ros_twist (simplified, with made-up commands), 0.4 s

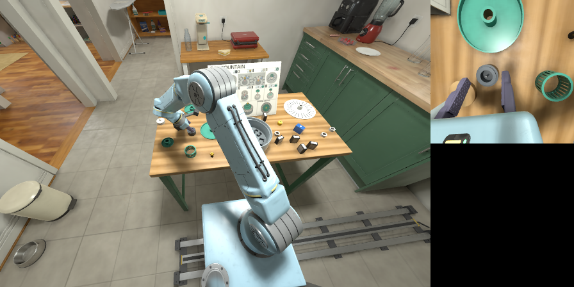R 545 236 927, 9 -49 -86, -96 -26 5, 59. Base. Camera 14 176 1491, 60 -7 -80, -12 -99 0

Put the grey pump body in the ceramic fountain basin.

twist: {linear: {x: 0.001, y: -0.002, z: -0.032}, angular: {x: 0.00, y: 0.00, z: 0.02}}
gripper: {position: 0.059}
cmd_vel: {linear: {x: 0.000, y: 0.000}, angular: {z: 0.000}}
